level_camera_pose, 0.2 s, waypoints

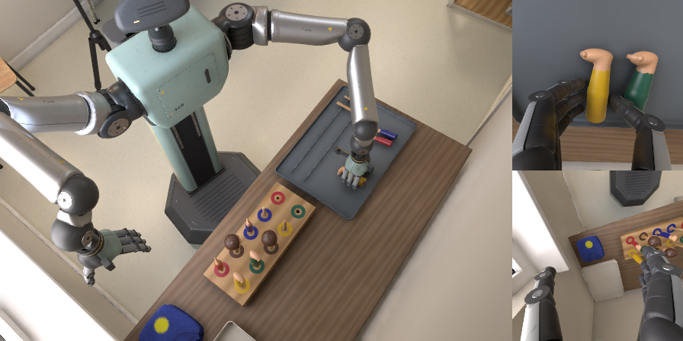R -404 992 249, 0 100 0, 77 0 64, 126, tips 0 -75 145, 23 74 147, 0 74 147, -23 74 147. L 279 1427 657, 7 100 -6, 64 0 77, 39, tips 0 29 145, 23 -28 147, 0 -28 147, -23 -28 147. Base. Camera 1454, -6 90 44, 100 6 0
R399748312500600500577500564126t500500500i500500500m500500500r500500500 L570857414507600494564500577039t500500500i500500500m500500500r500500500 B500500500

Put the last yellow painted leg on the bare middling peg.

L570857414507600495564500577030t500495500i500505500m500505500r500505500
